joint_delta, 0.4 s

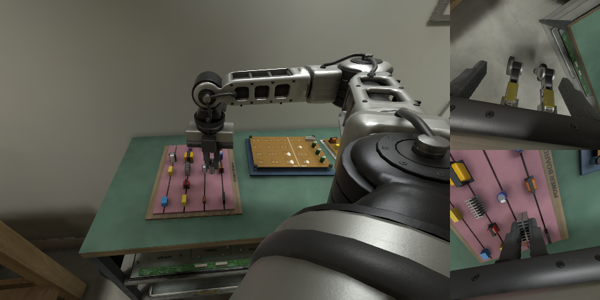R joints 82 77 -88 116 -94 86 -87, 371 -341 908, 0 0 -100, -81 -59 0, 13. L joints 105 37 -91 111 -76 93 -105, 388 113 1022, 0 0 -100, 0 -100 0, 110. Torso joints 395. Base. Head -50 40. Camera 95 -65 1278, 49 -59 -64, -77 -64 0

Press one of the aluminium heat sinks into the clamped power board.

R483642520451525491566488 B500500500
